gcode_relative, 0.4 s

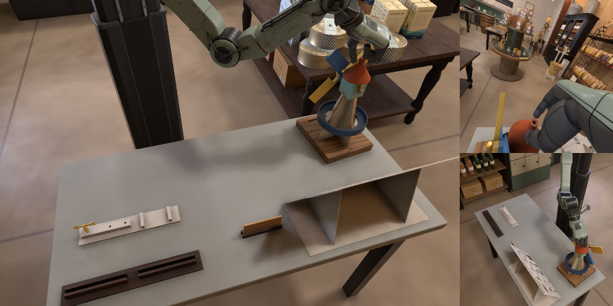R 542 526 363, -14 22 -97, 65 75 8, 17, tips 20 31 149, 20 81 150, 8 53 83, -13 49 76. Camera 1079 -274 876, -58 35 -74, 51 86 0

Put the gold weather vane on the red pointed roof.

G91 G1 X0.1 Y0.2 Z17.8 A0.0 B0.0 C0.0 S16.1
M100 (middle) -0.9 -1.0 7.0
M100 (ring) 0.0 0.5 1.2
